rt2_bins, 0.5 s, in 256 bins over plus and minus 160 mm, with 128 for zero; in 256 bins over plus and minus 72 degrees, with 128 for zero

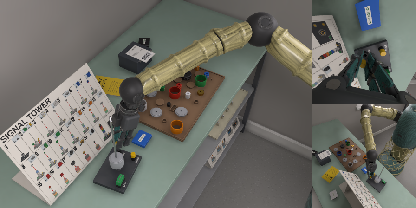R 836 180 86, 11 24 -96, -90 43 1, 16. Base. Camera 307 757 1122, 37 -57 -74, -84 -54 0

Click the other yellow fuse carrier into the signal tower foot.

0 126 129 117 128 128 128 237 128 128 128
